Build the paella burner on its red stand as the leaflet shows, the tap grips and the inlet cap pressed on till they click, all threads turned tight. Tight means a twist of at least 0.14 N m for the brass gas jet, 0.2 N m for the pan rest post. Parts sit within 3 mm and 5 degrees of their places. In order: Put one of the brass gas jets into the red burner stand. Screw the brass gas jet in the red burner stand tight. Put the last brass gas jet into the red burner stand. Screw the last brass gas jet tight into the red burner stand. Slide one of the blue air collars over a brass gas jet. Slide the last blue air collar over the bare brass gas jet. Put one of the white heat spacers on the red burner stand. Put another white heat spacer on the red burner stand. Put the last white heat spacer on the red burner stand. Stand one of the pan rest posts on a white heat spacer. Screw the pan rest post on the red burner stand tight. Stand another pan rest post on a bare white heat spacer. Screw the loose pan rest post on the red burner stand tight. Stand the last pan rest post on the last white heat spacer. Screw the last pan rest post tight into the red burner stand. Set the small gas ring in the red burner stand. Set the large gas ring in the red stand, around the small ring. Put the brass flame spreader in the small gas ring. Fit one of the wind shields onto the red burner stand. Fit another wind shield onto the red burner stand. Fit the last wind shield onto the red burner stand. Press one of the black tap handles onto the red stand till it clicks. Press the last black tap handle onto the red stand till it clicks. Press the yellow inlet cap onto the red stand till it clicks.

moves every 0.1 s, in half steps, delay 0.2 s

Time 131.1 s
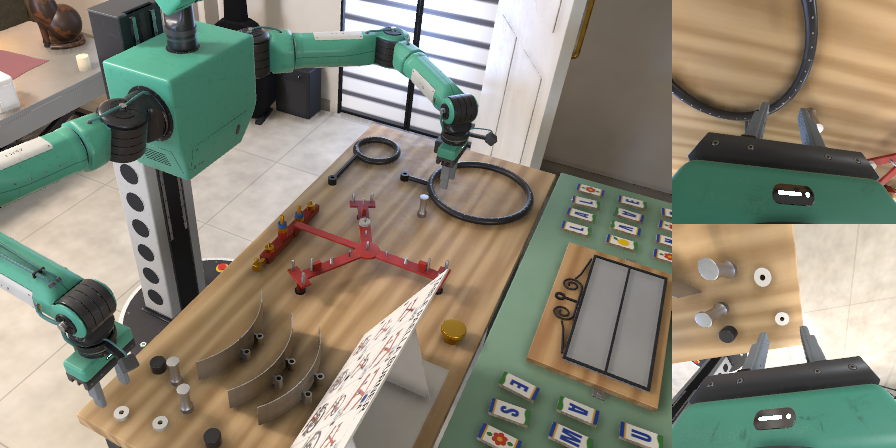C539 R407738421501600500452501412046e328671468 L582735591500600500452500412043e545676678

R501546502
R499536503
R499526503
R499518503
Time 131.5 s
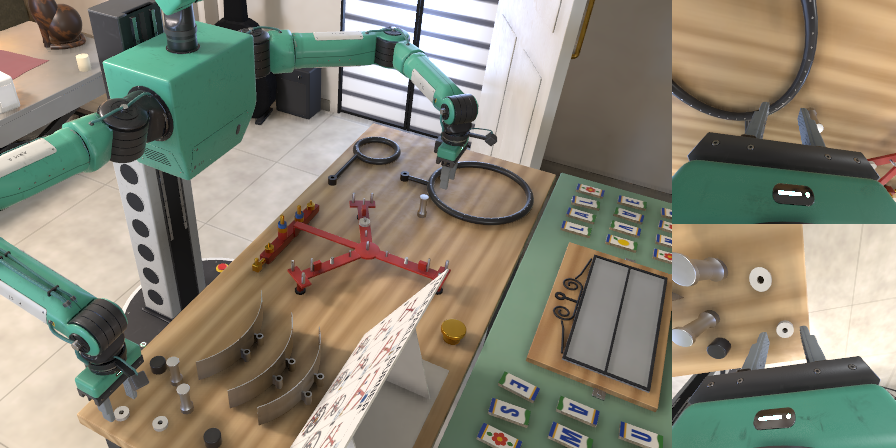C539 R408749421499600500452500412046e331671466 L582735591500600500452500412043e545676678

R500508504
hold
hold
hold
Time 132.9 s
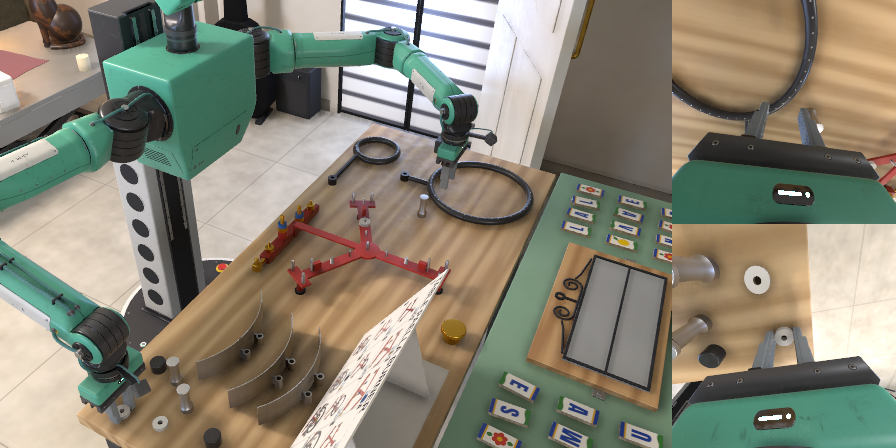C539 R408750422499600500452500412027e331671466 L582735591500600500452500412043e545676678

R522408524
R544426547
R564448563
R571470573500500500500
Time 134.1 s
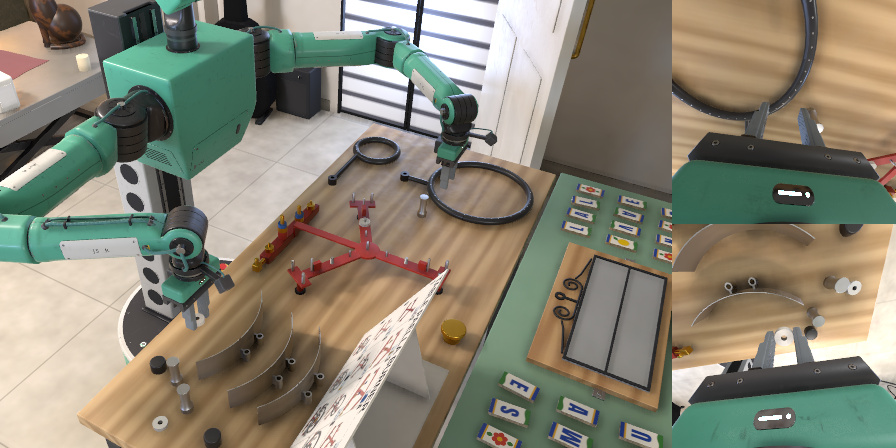C539 R443725456500600499452499412027e351676455 L582735591500600500452500412043e545676678

R577496579e599510478
R574494578
R574492578
R577494579
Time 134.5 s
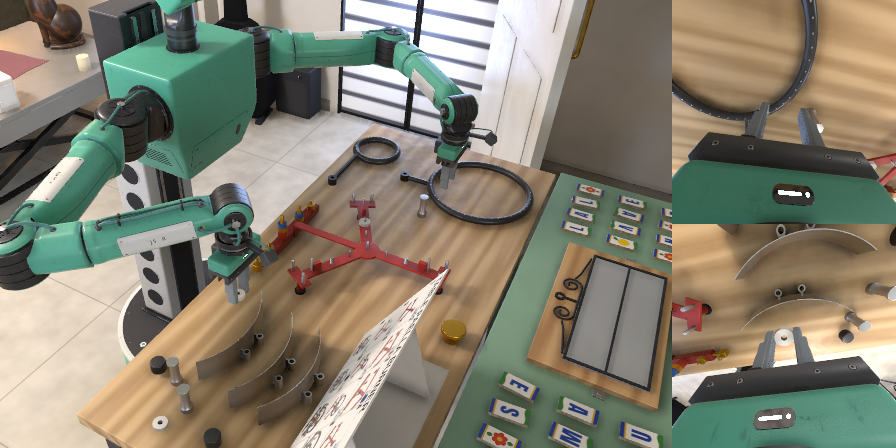C539 R460724473500600500452500412027e372680450 L582735591500600500452500412043e545676678

R577496579499500498500
R576496577
R574496578e613502519
R574498578e612498526
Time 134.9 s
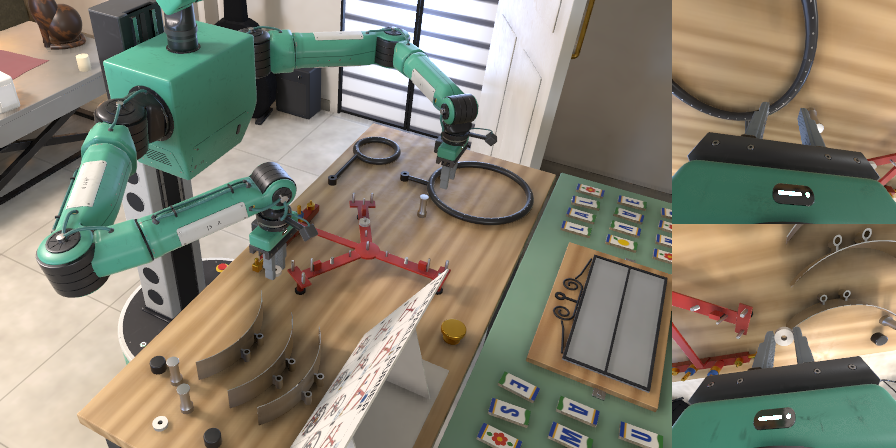C539 R478723490500600500452500412027e396682449 L582735591500600500452500412043e545676678

R575504575
R572514574
R559532563
R546548550499500498500
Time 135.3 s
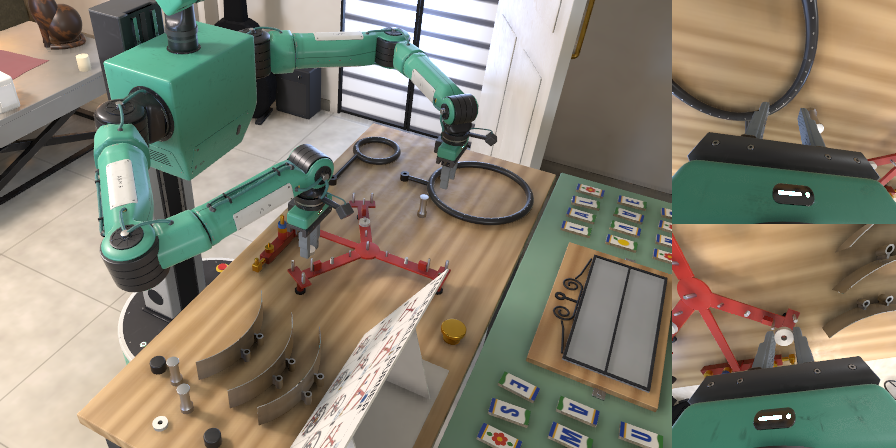C539 R495724507500600500452500412027e421683454 L582735591500600500452500412043e545676678

R526550527
R507538508
R498522501
hold
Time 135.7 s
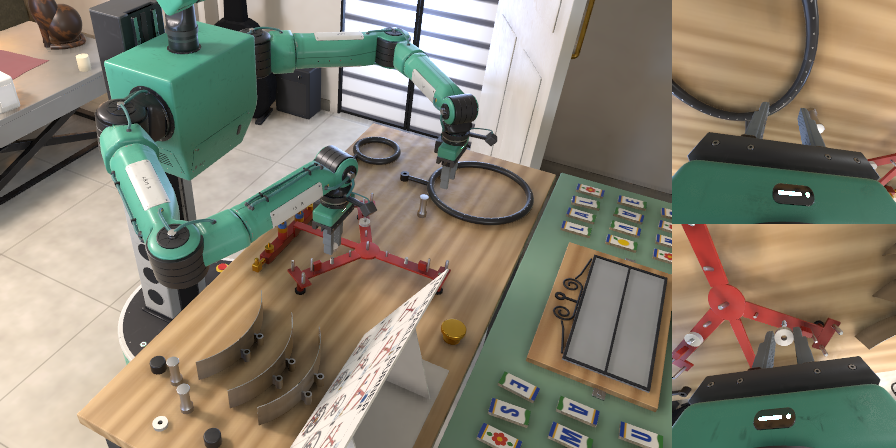C539 R506734518500600499452499412027e434689461 L582736591500600500452500412043e545676678

hold
hold
hold
hold
R495500498
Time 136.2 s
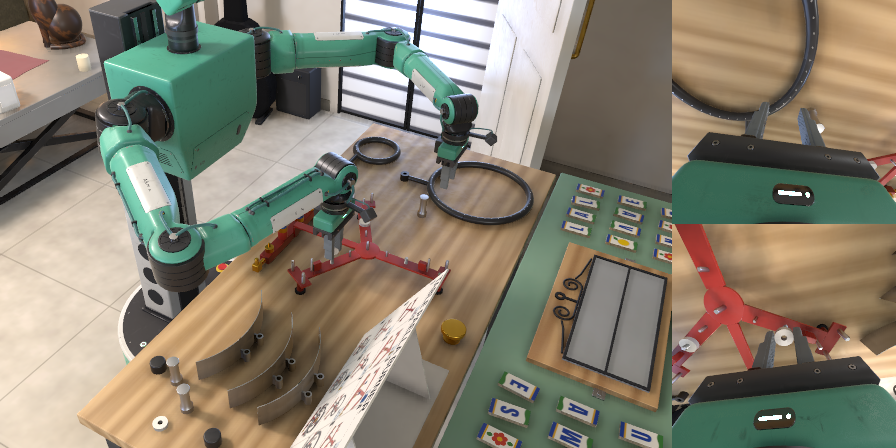C539 R506736518500600499452500412027e434690461 L582735591500600500452500412043e545676679

hold
hold
R497498499
hold
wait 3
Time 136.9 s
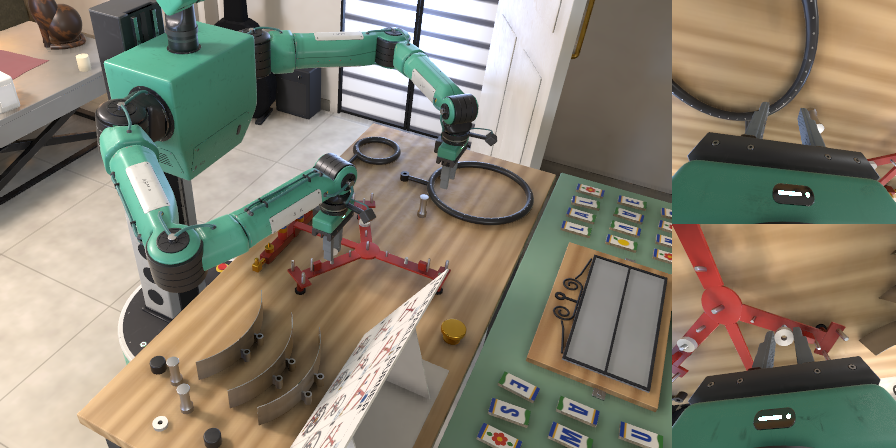C539 R505736518500600499452500412027e433690461 L582735591500600500452500412043e545676679

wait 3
R500500500
R500502500
R499506498
R499508498
R498510501
R498510501
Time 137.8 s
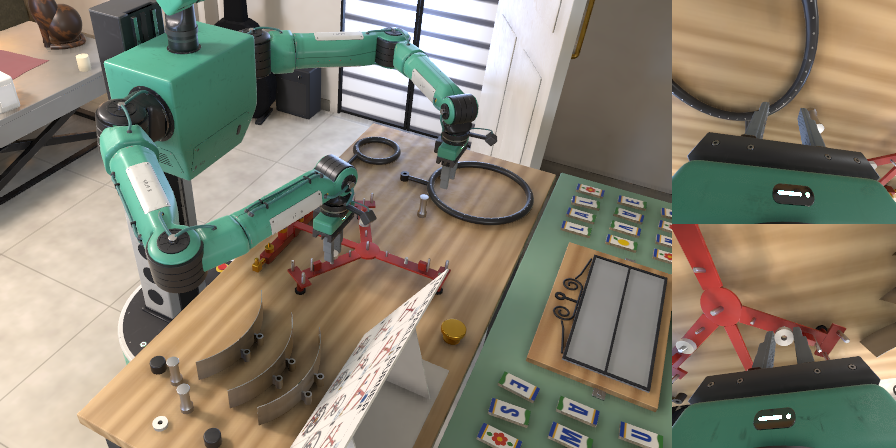C539 R506737517500600499452500412027e433690461 L582735591500600500452500412043e545676678

R498508501
R498508501
R498510501
R498510501
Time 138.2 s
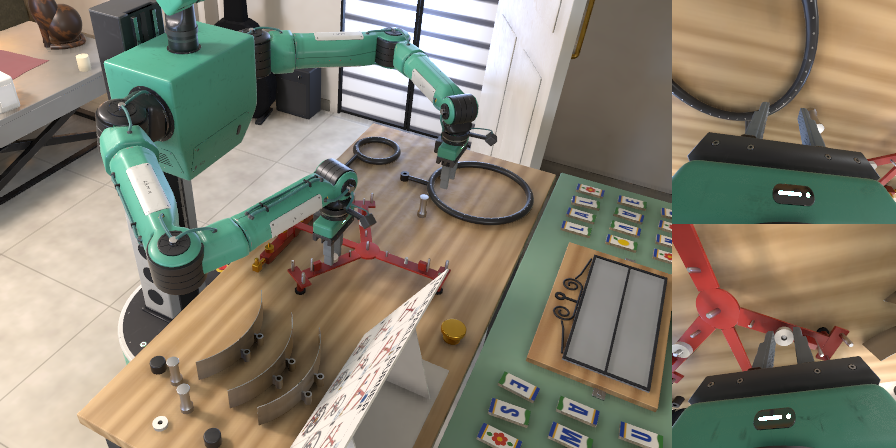C539 R506740517500600499452499412027e433691461 L582735591500600500452500412043e545676678

R497508499
R497508499
R498506501
hold
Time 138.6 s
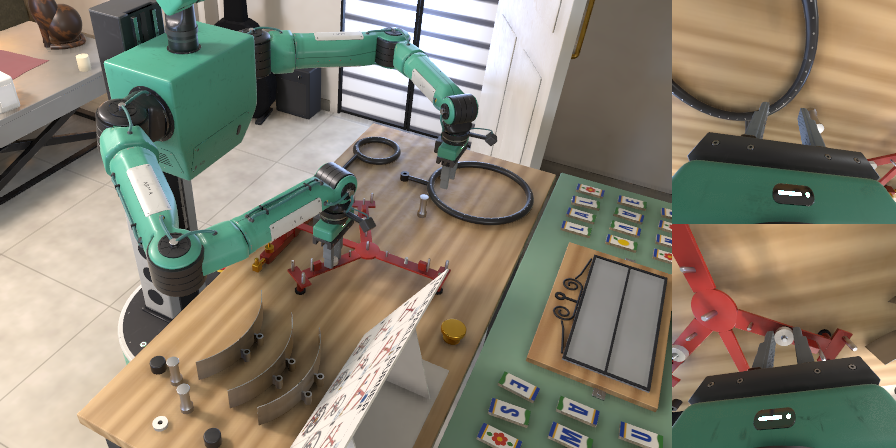C539 R506742517500600500452500412027e433693461 L582735591500600500452500412043e545676678

hold
R497500499500500500511
hold
hold
R498498501
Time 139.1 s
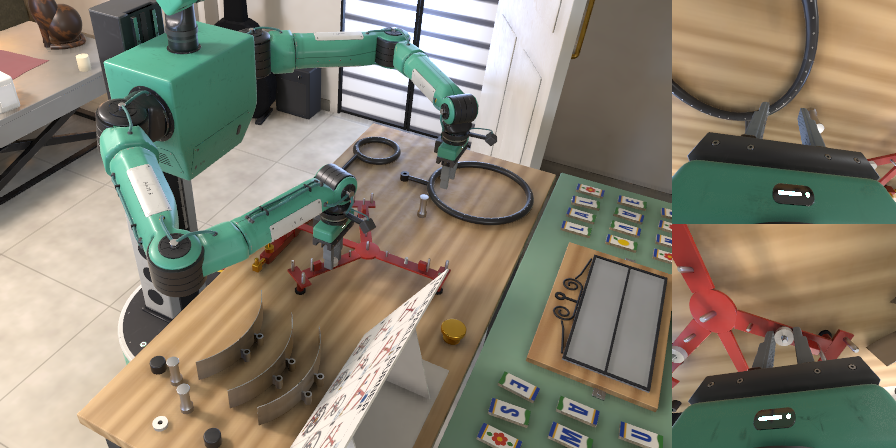C539 R506742517500600500452500412030e433693461 L582735591500600500452500412043e545676678

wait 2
R498470501e504480498
R496442497
R490422490500496500500
R478416476500492500508
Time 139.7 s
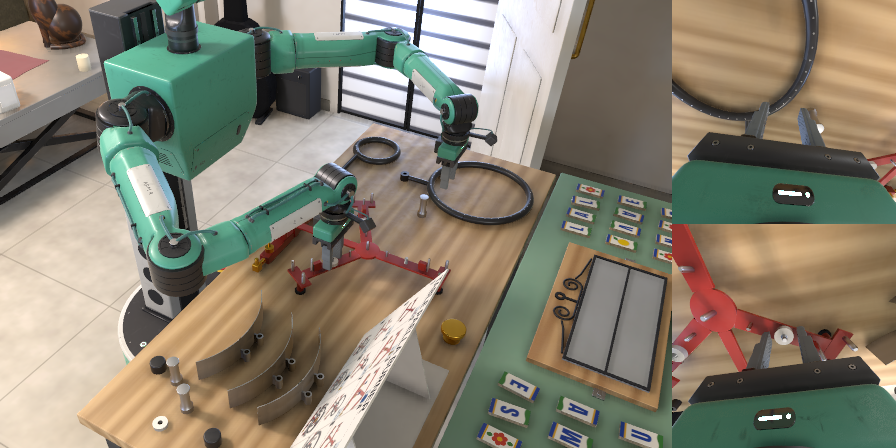C539 R506740517500600500452500412038e433691461 L582735591500600500452500412043e545676678

R462432450500490500500
R446460429500488500500
R436480421501486502500
R435490417501486502500
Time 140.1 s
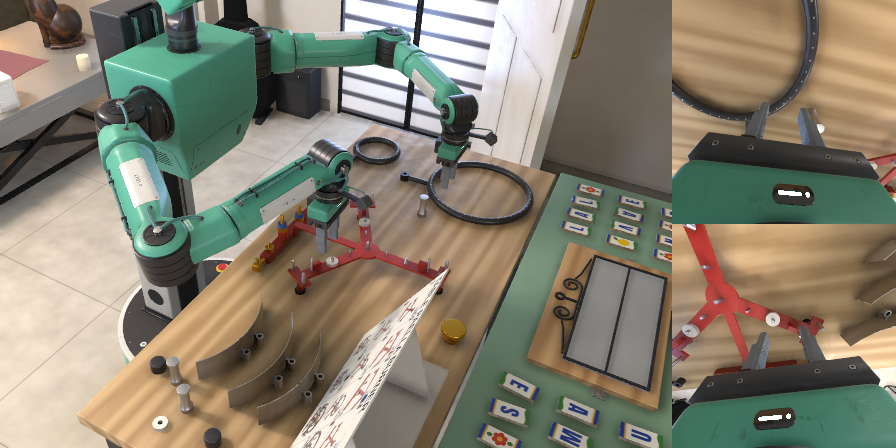C539 R500723509500600499458500409046e423683455 L582736591500600500452500412043e545676679

R433498418501486502500e402492474
R435502419500486500500e403488480
R435502419500488500500e406494487
R435502419500488500500
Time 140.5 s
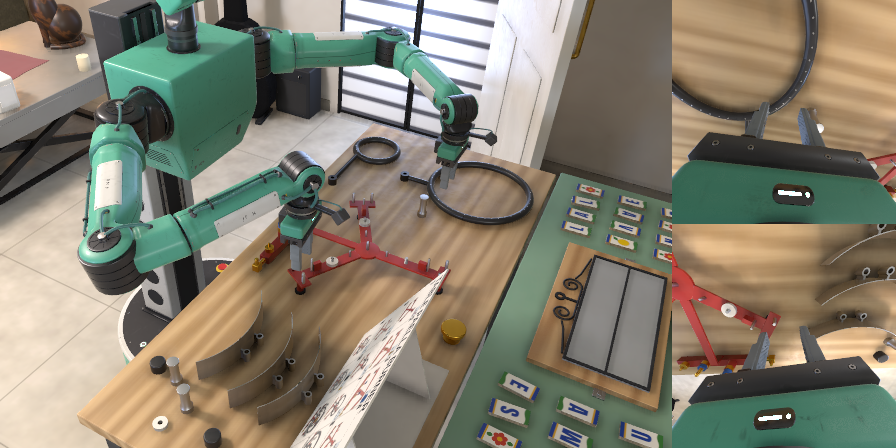C539 R487722493500600500467500406046e407682450 L582735591500600500452500412043e545676678

R435502419500486500500
R435502419499486503500
R435500419499488503500
R435502417500488500500
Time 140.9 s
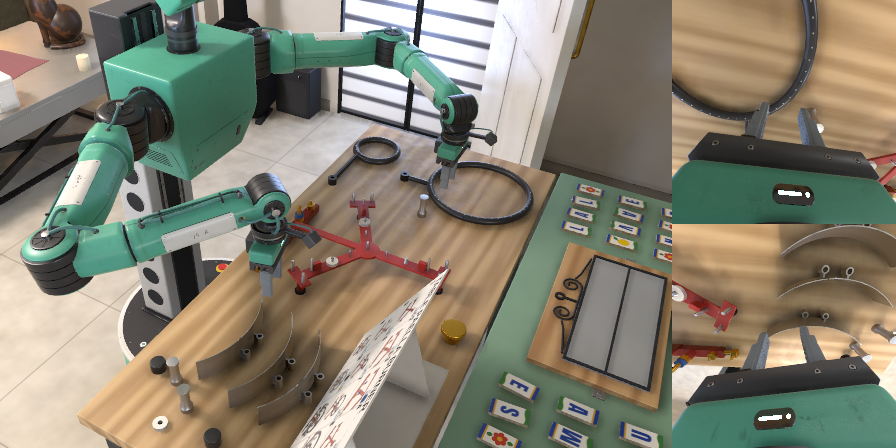C539 R473722475501600500477501403046e385681449 L582735591500600500452500412043e545677678

R434502420500486500500
R434502420500486500500
R435502419500486500500
R435502419498486501500
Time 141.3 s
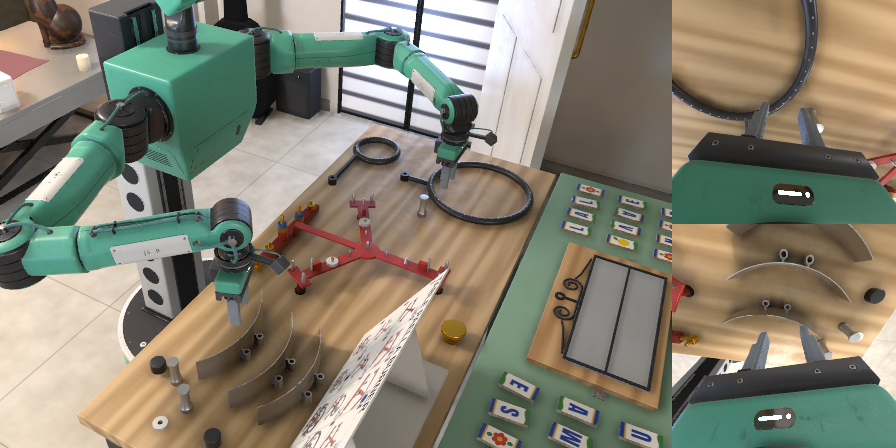C539 R457723454500600500488501401046e363679452 L582735591500600500452500412043e545677678

R436502421498488501500
R435502419500488500500
R436508421500486500500
R437514422498486501500
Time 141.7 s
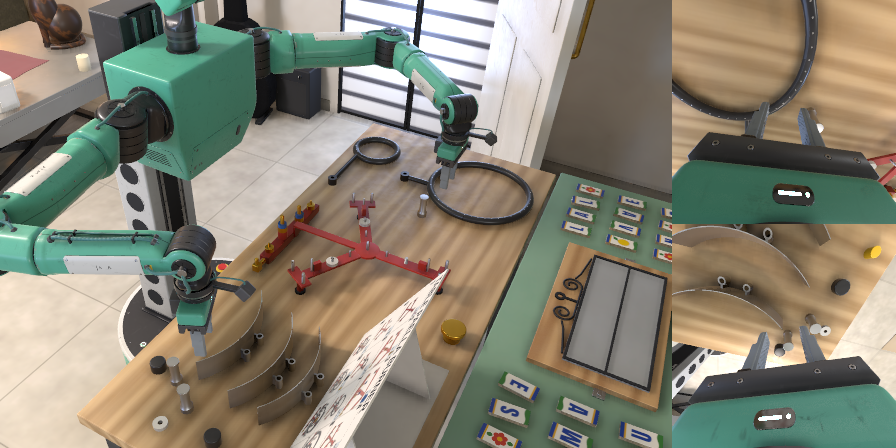C539 R444724438500600500497500400046e353678454 L582735591500600500452500412043e545677678

R445526432498488501500
R456536444500490500500
R475538470500492500500
R491534491
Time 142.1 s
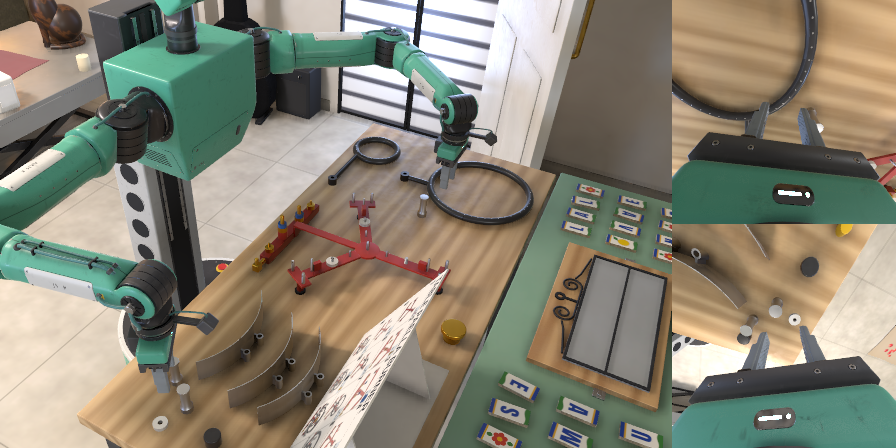C539 R431728420500600500508500400046e346676457 L582735591500600500452500412043e545677678

R498520501
hold
hold
hold
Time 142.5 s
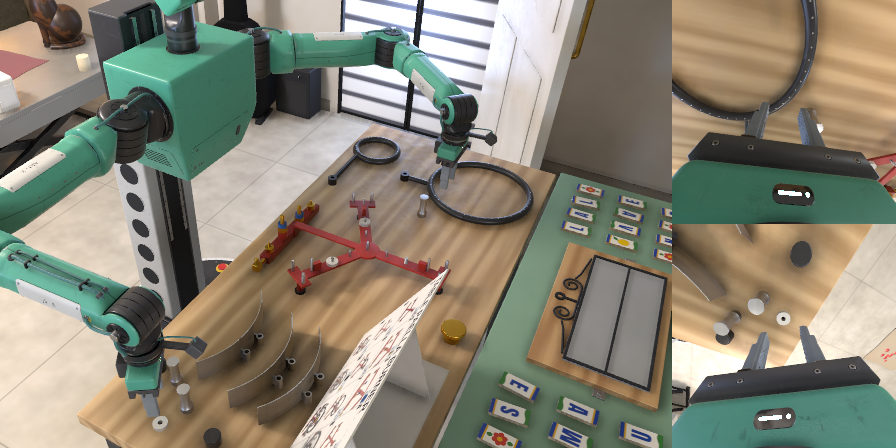C539 R428735416500600501511501401046e345676458 L582735591500600500452500412043e545677678

hold
hold
R501496506
hold
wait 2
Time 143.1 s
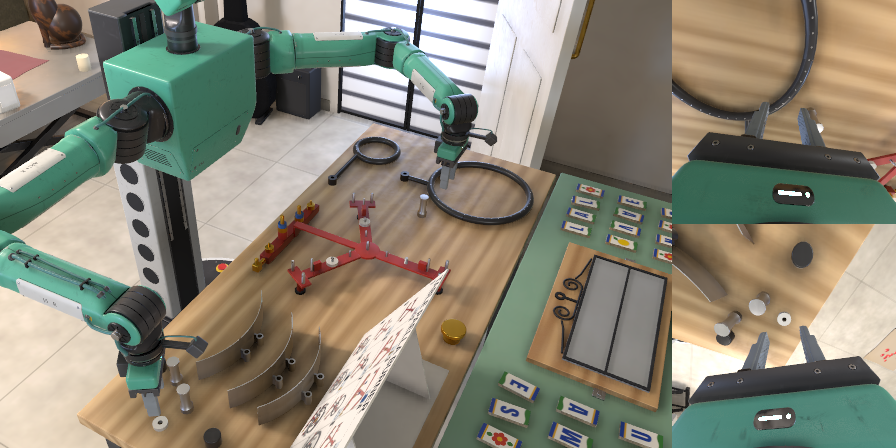C539 R428735417500600500511500401046e345676458 L582735591500600500452500412043e545677678

R499520503
R499544503498500501500
R499554503
R497554504
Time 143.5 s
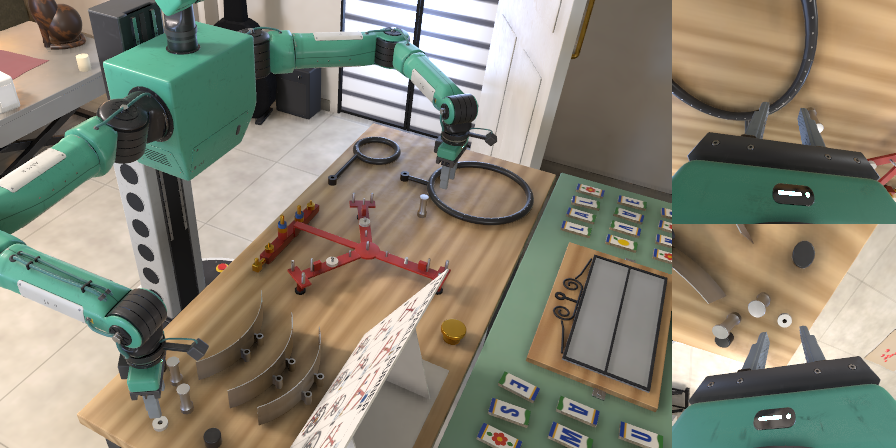C539 R428740417500600500511500401046e345677458 L582735591500600500452500412043e545677678

R497546504
R497538504
R499528503
R499518503
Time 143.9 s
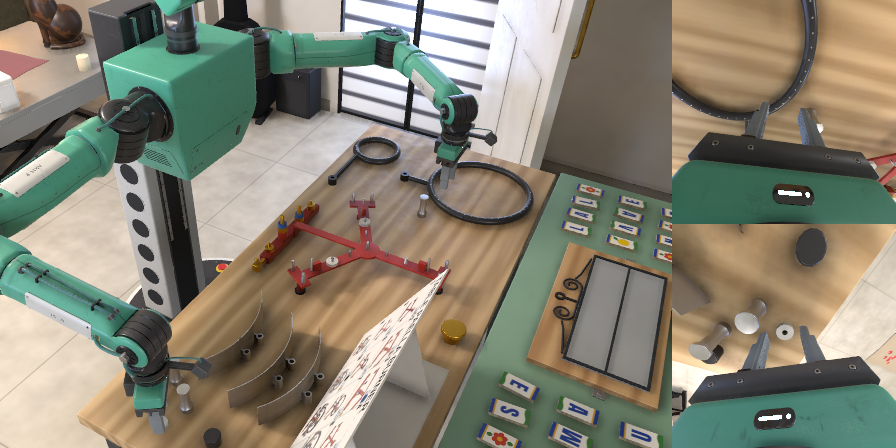C539 R428750417499600500511500401046e346678457 L582735591500600500452500412043e545677678

hold
R499500503
hold
hold
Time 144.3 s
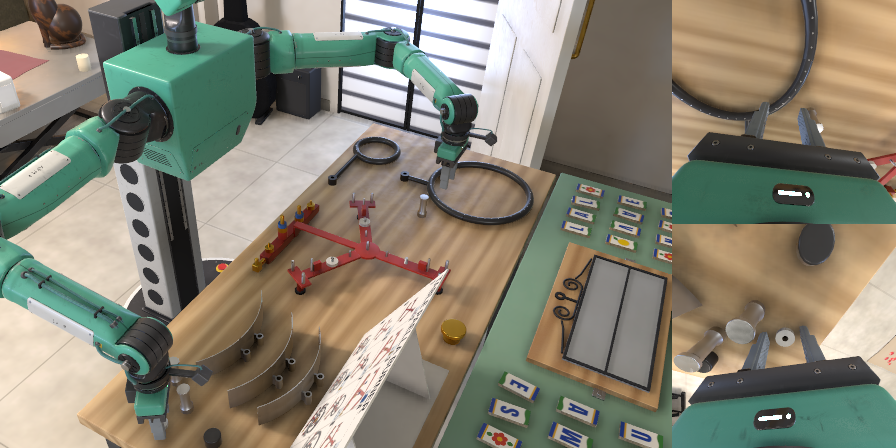C539 R427754417500600500511500401046e347678457 L582735591500600500452500412043e545677678

R499496503500500500460
R499496503500500500460
R501496502499500498462
hold
R499498503
hold
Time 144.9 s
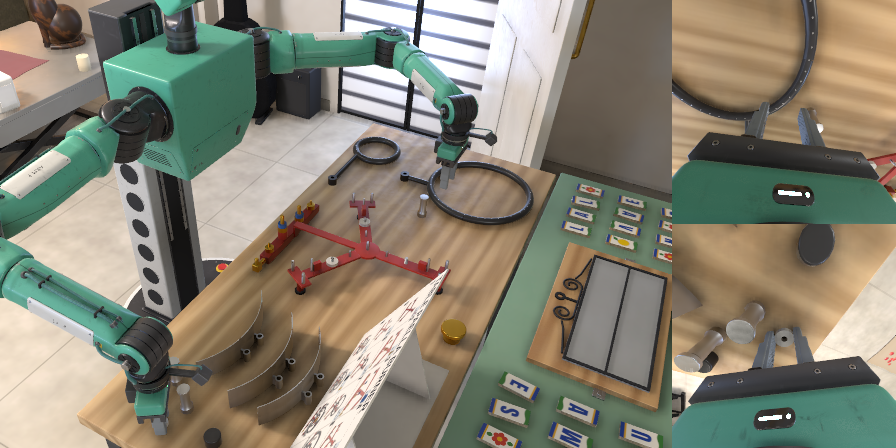C539 R428754417500600500511500401027e347678457 L582735591500600500452500412043e545677678

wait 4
R499472503
R499444503
R499418503
R503406505
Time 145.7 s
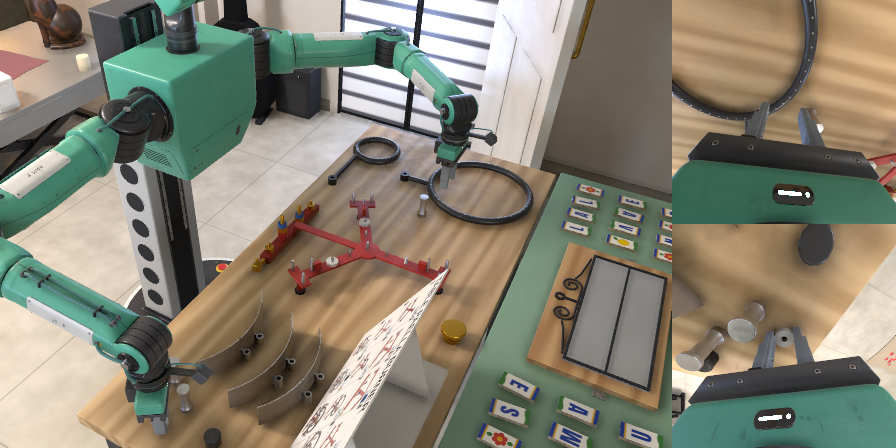C539 R428752417500600500511500401027e346678457 L582735591500600500452500412043e545677678

R523410522501498502500
R547426540501496502500
R566448555498496501500e546504480
R576470564500496500500
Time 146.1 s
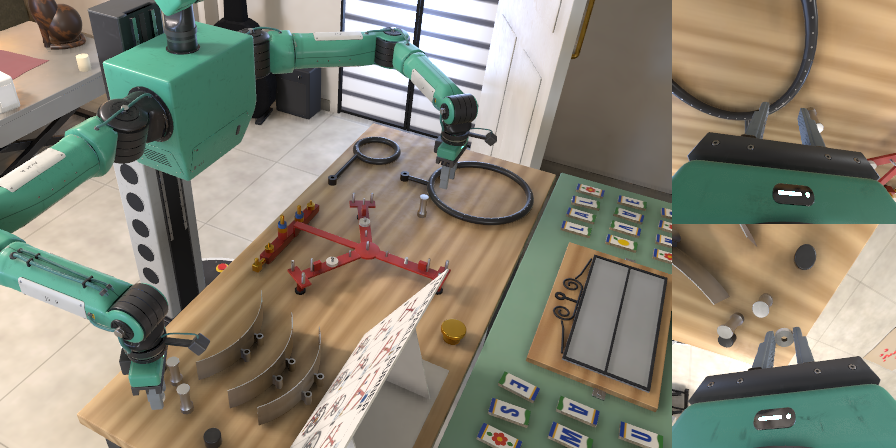C539 R430734419500600500512500401027e345676458 L582735591500600500452500412043e545677678

R578486569500496500500e562508476
R579494571500496500500e565508478
R581494570500496500500
R580498572500494500500
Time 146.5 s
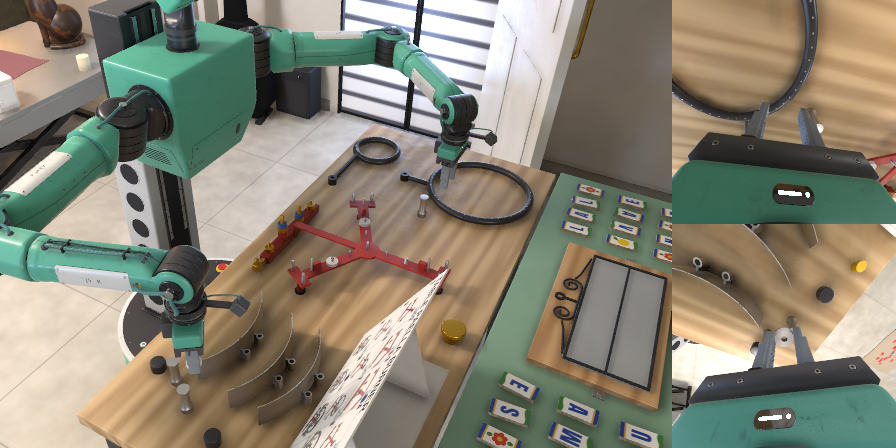C539 R448726434500600499515499401027e360678452 L582736591500600500452500412043e545676678

R580498572
R579498571501496497500
R579498571
R579498571500496500500e588506495
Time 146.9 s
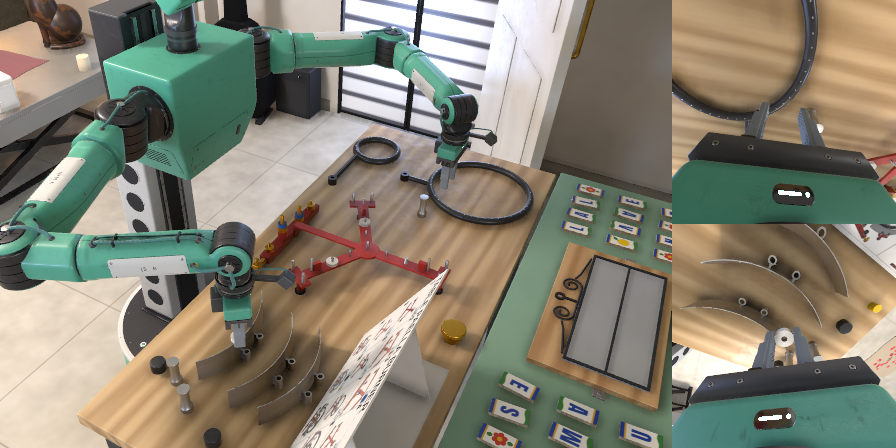C539 R464726447499600499518500402027e372680450 L582735591500600500452500412043e545676678

R579498571500494500500
R581496570
R580498568499496498500
R579498571499496498500
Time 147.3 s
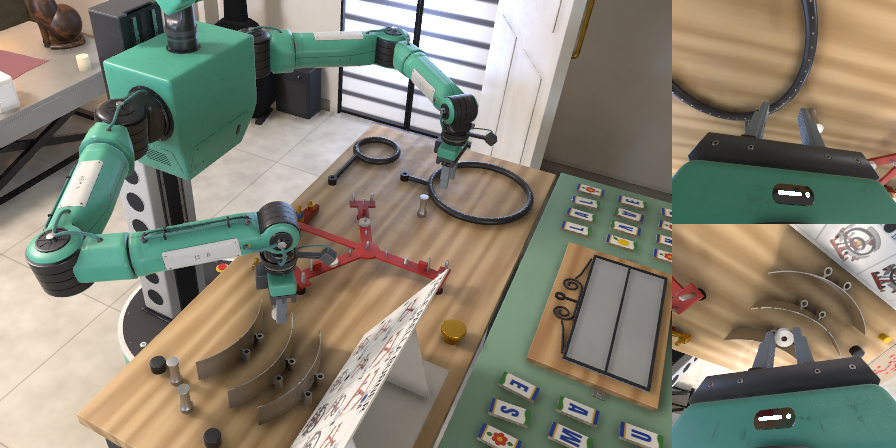C539 R484726464500600500522500402026e397683449 L582735591500600500452500412043e545676678

R579498571500496500500
R579498571500496500500e598498526
R578498569499496498500
R578496569499496498500
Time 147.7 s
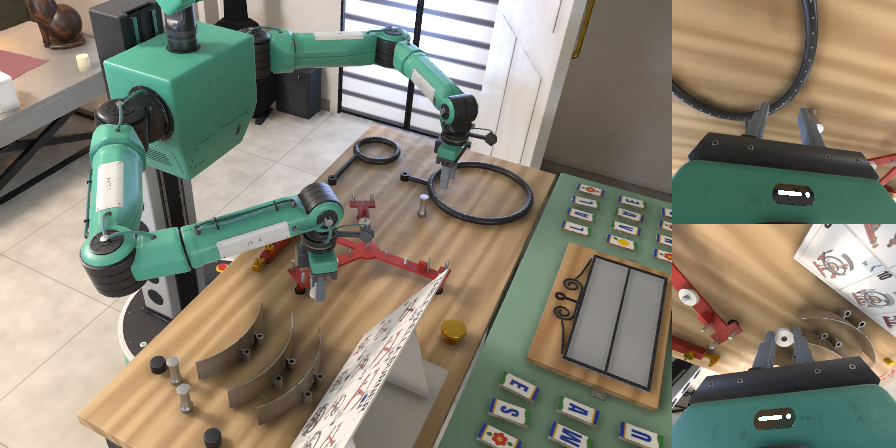C539 R500726478499600500524500403026e413684452 L582735591500600500452500412043e545676678

R578498569500494500500
R578498569
R578498569499496498500
R578500569499496498500e583494557
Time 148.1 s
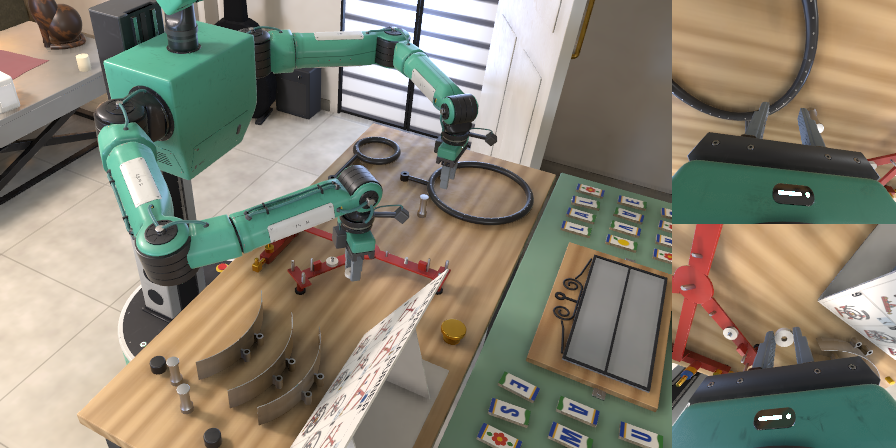C539 R521726495499600500528500404026e438684463 L582735591500600500452500412043e545676679

R578502569501496497500e585492563
R577506565501496497500
R568520559499496498500
R556530549499496498500
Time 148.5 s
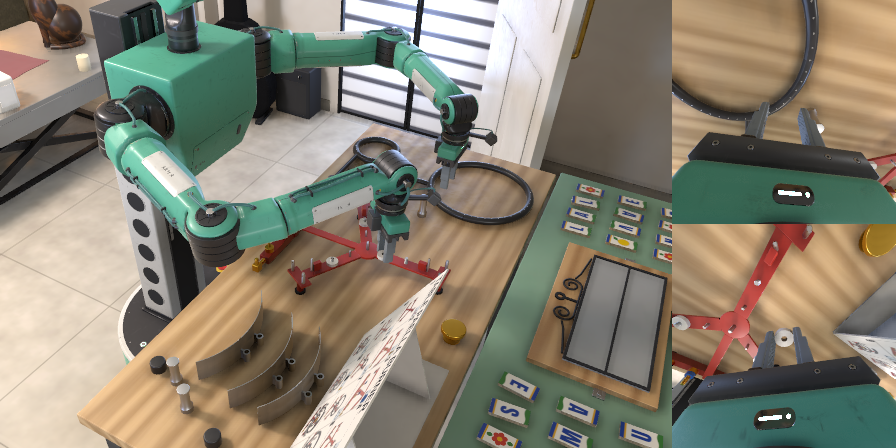C539 R539727510499600500531501405026e456683476 L582736591500600500452500412043e545676679

R532536530
R510534510
R500520500
hold
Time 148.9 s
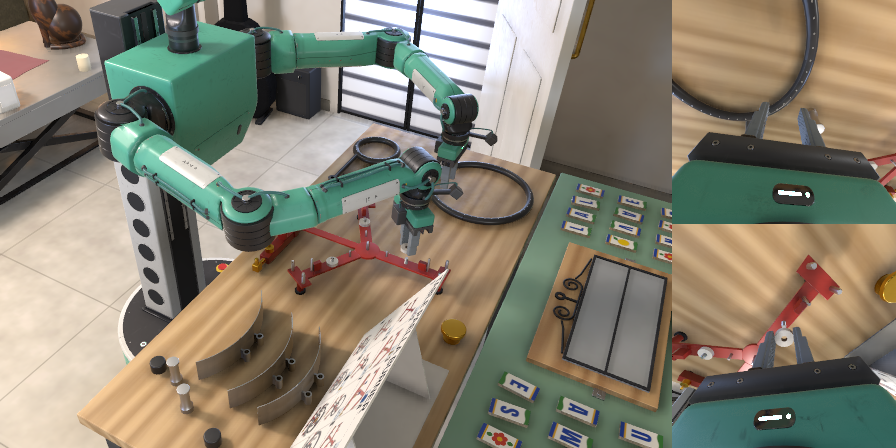C539 R549733519499600500533500406026e464685484 L582736591500600500452500412043e545676679

hold
hold
hold
hold
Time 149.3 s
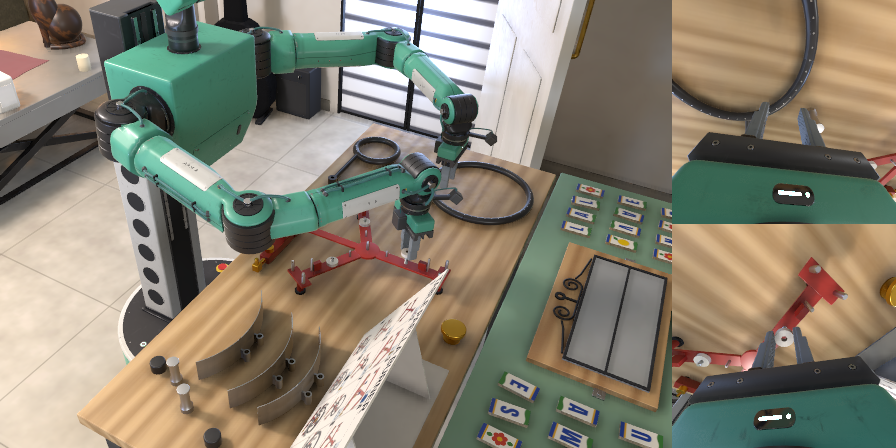C539 R550736519500600500533500406026e464687485 L582735591500600500452500412043e545676679

R494498497
R494498497
hold
R497498499
hold
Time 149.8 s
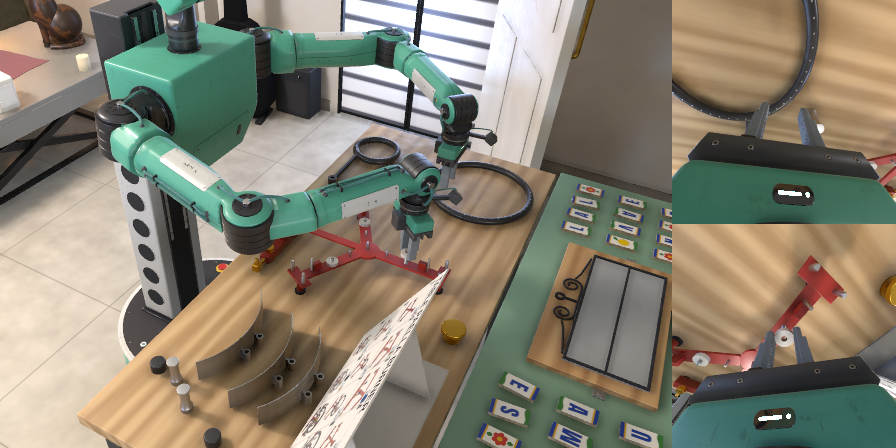C539 R549736519500600500533500406026e463687484 L582735591500600500452500412043e545676679

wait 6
R498500501
R500502500
R500504500
R498506501
R498508501
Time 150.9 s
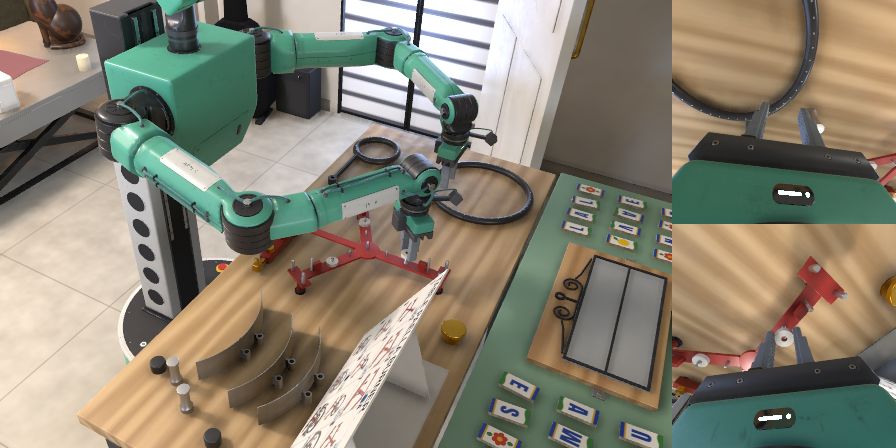C539 R550737519500600500533500406026e464687485 L582735591500600500452500412043e545676679

R497508499
R497508499
R497506499
R497506499
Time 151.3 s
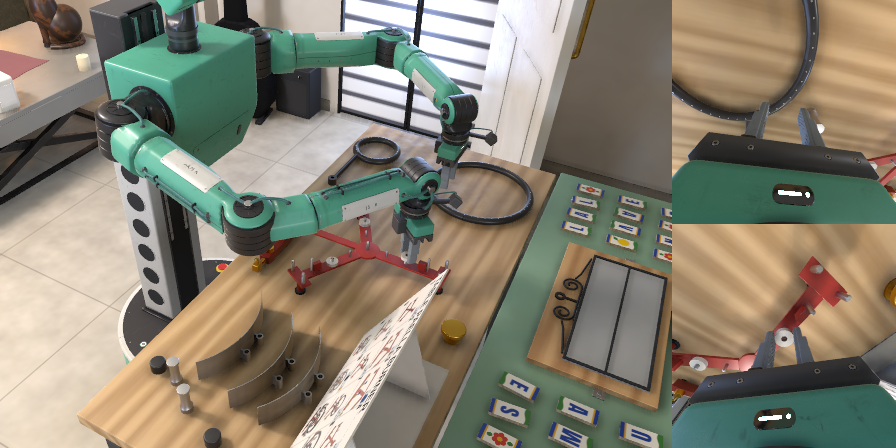C539 R550739519500600500533500406026e464688485 L582735591500600500452500412043e545676679

R497508499
R497508499
R497506499
R497506499
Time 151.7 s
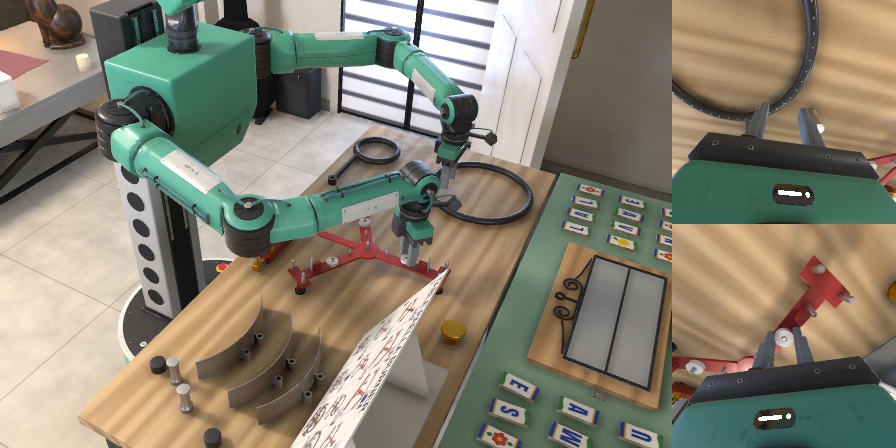C539 R550741519500600500533500405026e463689485 L582735591500600500452500412043e545676679

R496508500
R496506500
hold
hold
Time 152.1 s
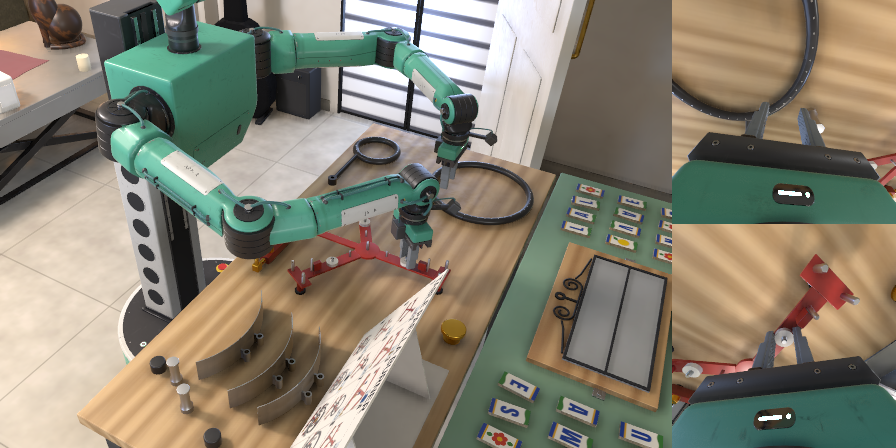C539 R549743519500600500533500406026e463690485 L582735591500600500452500412043e545676679

R498498501500498500511
hold
hold
R497498499
hold
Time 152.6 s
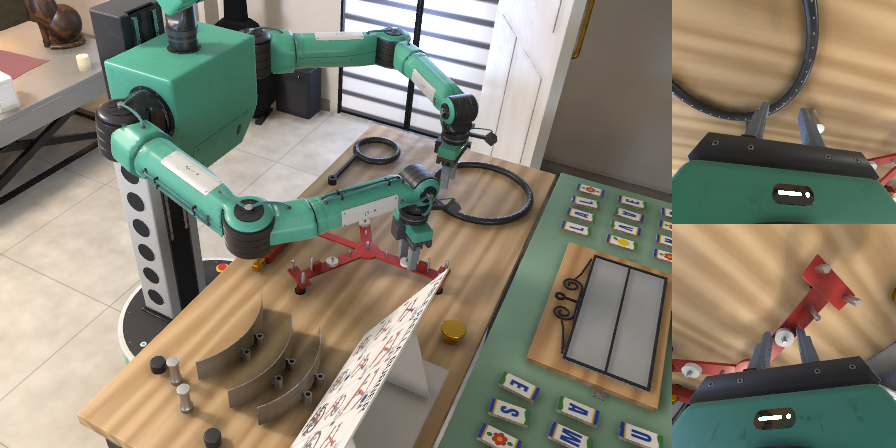C539 R550743519499600500534500406037e463690485 L582735591500600500452500412043e545676679

hold
R497472499e503482501
R494444497500502500500e504470498
R474428487500508500500e487466480
R452430474500516500507
R432446462502518499500
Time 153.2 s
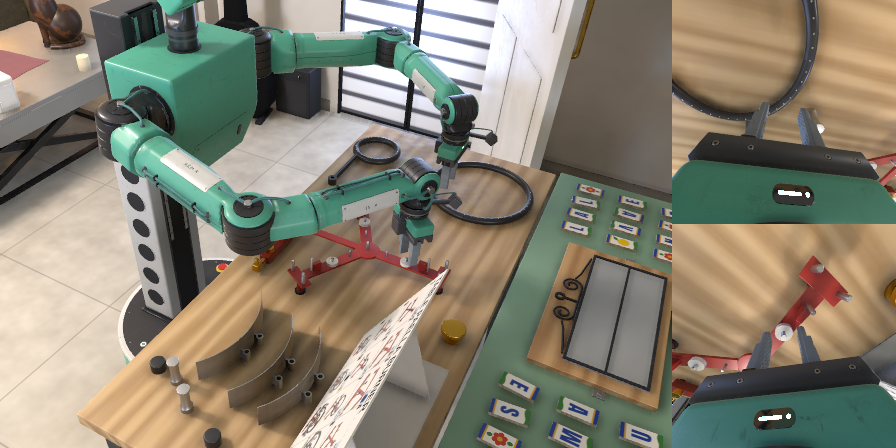C539 R549737519500600500533500406037e463687484 L582735591500600500452500412043e545676679

R413468454502518499500
R407486450500518500500
R407494450501518502500
R407498450501518502500e419504446
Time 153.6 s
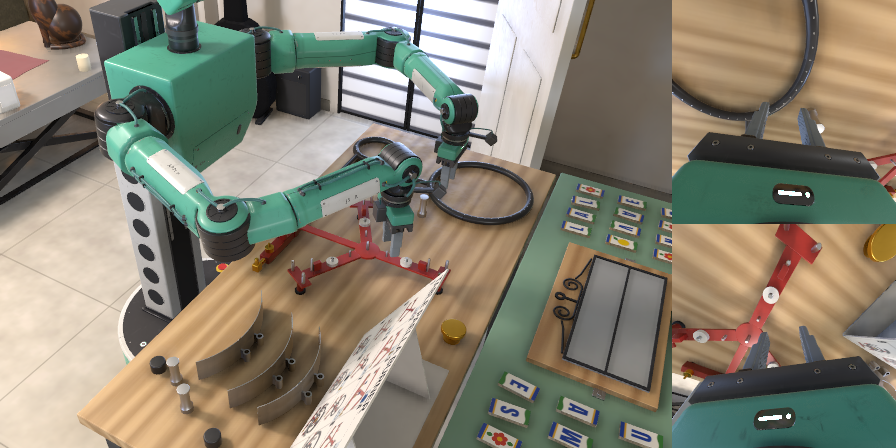C539 R533725510501600500519500402044e448683469 L582735591500600500452500412043e545676679

R407500450500520500500e417502452
R407500450501520502500e415502457
R407500450501518502500
R407500450500518500500
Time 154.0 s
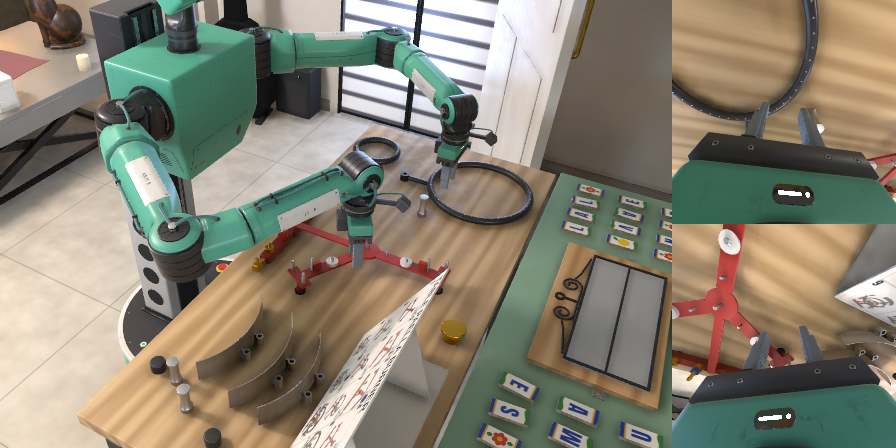C539 R515725500501600500507500400044e433684460 L582735591500600500452500412043e545676679

R406500449500518500500
R407500450501518502500
R408500452501518502500
R408498452501518502500
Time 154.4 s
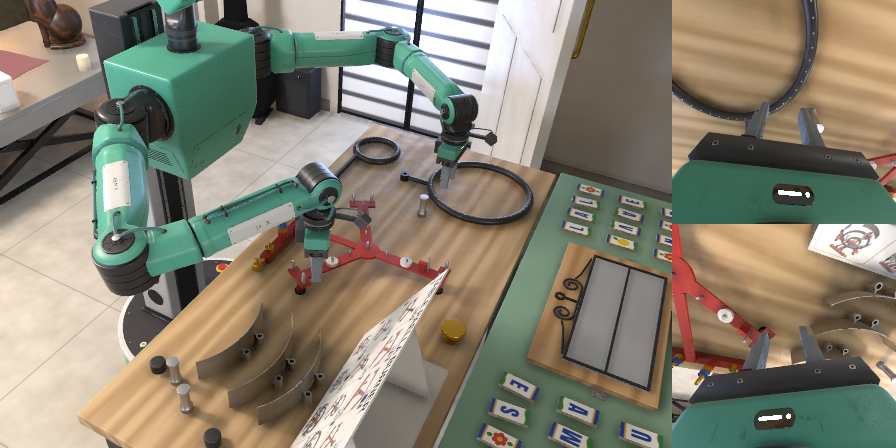C539 R495725489501600500493500400044e411684452 L582735591500600500452500412043e545676679

R407498450500518500500
R408500452500518500500
R408500452501518502500
R408500452501518502500
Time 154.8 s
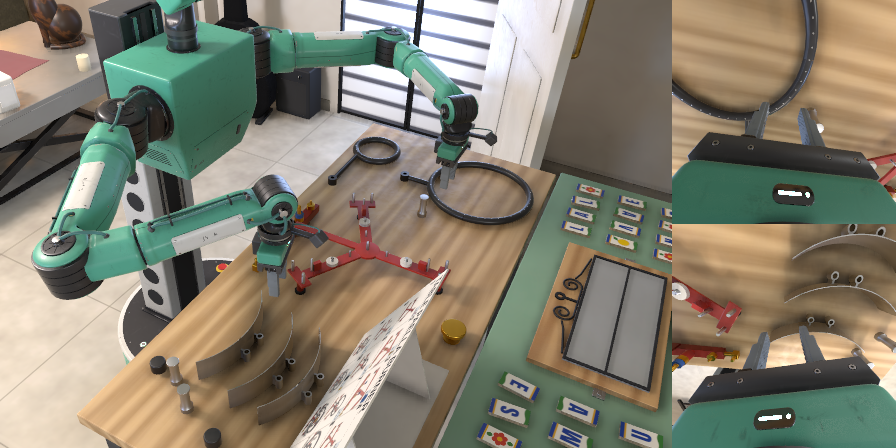C539 R475725478501600500479500402044e388683449 L582735591500600500452500412043e545676678

R408500452500518500500
R409504454500518500500
R411512453501518502500
R422524461500516500500
